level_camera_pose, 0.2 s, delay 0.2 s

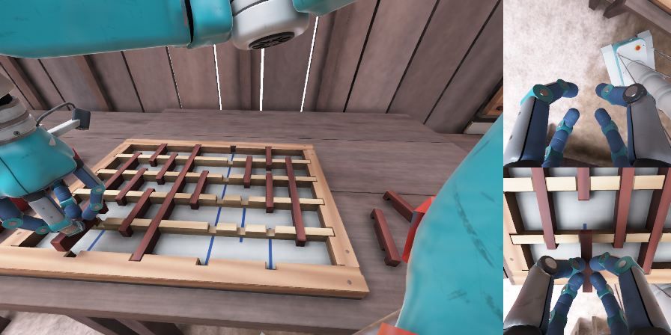R -242 210 158, 0 100 0, 65 0 -76, 13, tips 0 -12 122, 13 0 122, 0 14 122, -14 0 123. L -435 52 -65, 1 100 -1, 39 0 92, 31, tips 0 22 123, 22 0 123, 0 -22 123, -22 0 123. Base. Head -43 38. Camera 278, 0 61 79, 100 0 0
R439553289500600500565500424013t500500500i500500500m500500500r500500500 L391513234501600499539500592031t500500500i500500500m500500500r500500500 B500500500 E500500

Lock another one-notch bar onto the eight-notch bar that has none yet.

R439553288500600500567500426000t500522484i468500474m500467474r533500473 Lt500501499
